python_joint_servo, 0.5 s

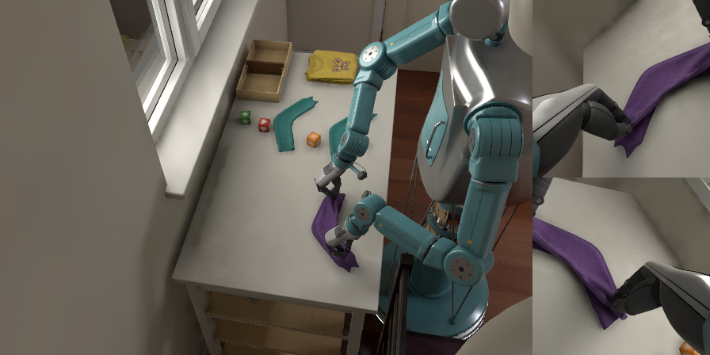R joints 55 9 -99 82 28 -66 79, 390 24 37, -22 -5 -98, 95 21 -22, 0, tips 14 38 126, 21 50 126, 4 49 125. L joints 1 32 -31 110 6 -74 51, 346 230 37, -22 -5 -97, -95 -21 22, 0, tips 14 -37 125, 20 -50 125, 4 -48 126. Torso joints 403. Base. Camera 371 1108 1423, 13 -63 -77, -99 -14 -6
right.servo_j([0.965, 0.151, -1.731, 1.423, 0.487, -1.146, 1.376])
right.gripper.move(0.000)
right.move_thumb(0.014, 0.038, 0.126)
right.move_index(0.021, 0.050, 0.126)
right.move_middle(0.004, 0.049, 0.125)
left.servo_j([0.014, 0.553, -0.541, 1.917, 0.113, -1.293, 0.896])
left.gripper.move(0.000)
left.move_thumb(0.014, -0.037, 0.125)
left.move_index(0.020, -0.050, 0.125)
left.move_middle(0.004, -0.048, 0.126)
torso.move(0.403)
base.move(0.000, 0.000, 0.000)

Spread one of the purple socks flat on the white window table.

right.servo_j([0.948, 0.148, -1.732, 1.401, 0.496, -1.128, 1.364])
right.move_thumb(0.016, 0.056, 0.120)
right.move_index(0.020, 0.038, 0.121)
right.move_middle(0.004, 0.045, 0.123)
left.servo_j([0.009, 0.544, -0.547, 1.892, 0.119, -1.282, 0.892])
left.move_thumb(0.016, -0.054, 0.119)
left.move_index(0.020, -0.038, 0.120)
left.move_middle(0.005, -0.042, 0.123)
